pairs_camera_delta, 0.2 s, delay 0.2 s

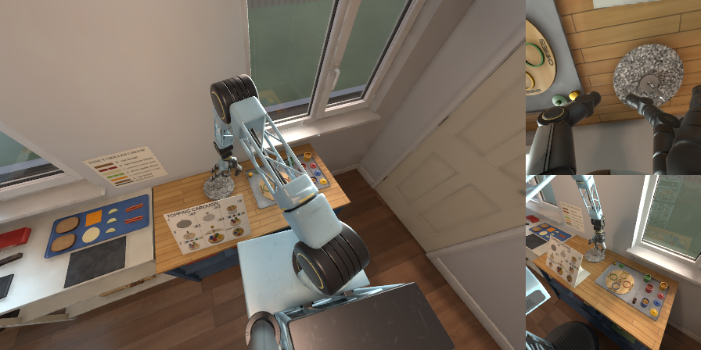R -210 -4 1214, 0 56 83, -99 12 -8, 42, tips 0 -33 176, 30 125 157, 0 32 178, -30 124 157. Base. Camera 1170, 0 -56 -83

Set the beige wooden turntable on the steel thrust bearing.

position x=+96 y=+4 z=+11 rotation rx=-0.3 ry=-10.2 rz=-15.0 grip=+1 thumb thumb_x=+0 thumb_y=+0 thumb_z=+0 index index_x=+0 index_y=+0 index_z=+0 middle middle_x=+0 middle_y=+0 middle_z=+0 ring ring_x=+0 ring_y=+1 ring_z=+0 | base forward=+0 left=+0 turn_left=+0.0
